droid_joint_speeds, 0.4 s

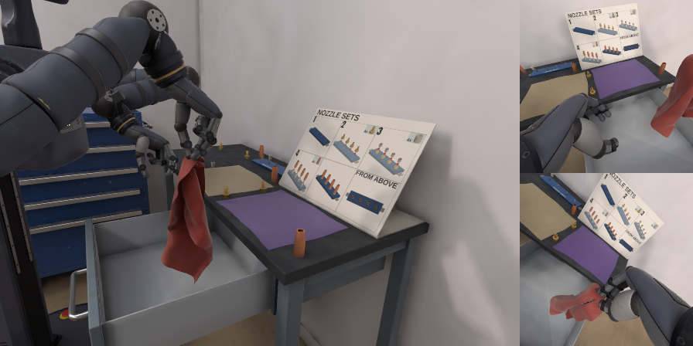R joints 63 62 -35 122 80 -97 27, 455 -267 1013, -13 -5 -99, 92 37 -14, 0, tips 15 41 123, 24 53 125, 6 46 124, -10 43 56, -22 42 51. L joints 96 8 -102 138 48 -99 164, 345 -59 910, 13 -47 -87, -93 -37 6, 40, tips 15 -20 125, 23 -75 126, 6 -74 125, -10 -40 66, -21 -39 59. Torso joints 612. Base. Camera 496 -831 1147, 15 94 -30, 99 -14 3

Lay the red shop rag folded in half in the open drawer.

[0.17, -0.08, 0.01, -0.07, 0.07, -0.15, 0.02, 1.00, 0.000, 0.000, 0.000, 0.000, 0.000, 0.000, 0.000, 0.000, 0.000, 0.000, 0.000, 0.000, 0.000, 0.000, 0.000, -0.43, 0.03, -0.17, 0.05, -0.88, -0.16, 0.12, 0.58, 0.000, 0.000, 0.000, 0.000, 0.000, 0.000, 0.000, 0.000, 0.000, 0.000, 0.000, 0.000, 0.000, 0.000, 0.000, 0.005, 0.000, 0.000, 0.000]
